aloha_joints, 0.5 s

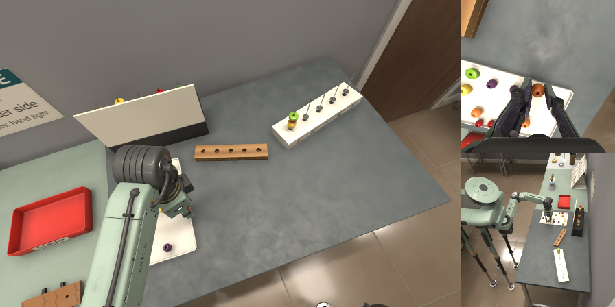R joints -92 101 76 115 -105 -98 51, 584 233 926, 0 1 -100, -97 -24 0, 23. Torso joints 617. Base. Camera 382 125 1486, 48 -8 -88, -34 -94 -10
[-1.601, 1.755, 1.322, 2.002, -1.840, -1.718, 0.890, 0.19, 0.617, 0.000, 0.000, 0.000]

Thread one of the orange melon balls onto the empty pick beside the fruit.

[-1.338, 1.862, 1.277, 1.993, -1.959, -1.709, 0.608, 0.17, 0.618, 0.000, 0.000, 0.000]
